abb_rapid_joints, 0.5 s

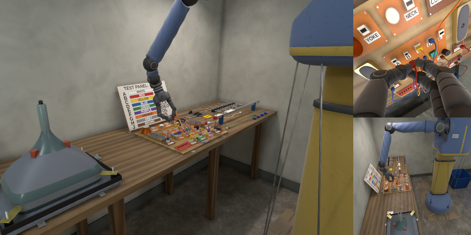R joints 9 93 -74 81 -42 29 -77, 177 -854 826, -21 34 -92, -88 33 33, 0, tips 0 -10 175, 15 14 179, -15 0 173. Torso joints 921. Base. Camera 956 209 1232, -59 -75 -29, -79 61 0
MoveAbsJ [9.2,93.5,-73.6,81.4,-41.9,29.3,-77.0], vmax, fine, tool0;
g_MoveTo 0.0;
Set_thumb [0.0,-10.2,174.6];
Set_index [15.2,14.4,178.7];
Set_middle [-15.2,-0.4,173.2];
Set_torso [921.3];
Set_base [0.0,0.0,0.0];

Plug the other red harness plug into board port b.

MoveAbsJ [9.7,88.6,-72.0,75.2,-47.5,29.7,-78.8], vmax, fine, tool0;
Set_thumb [0.0,12.2,162.7];
Set_index [15.2,-10.2,167.4];
Set_middle [-15.2,-9.2,168.3];
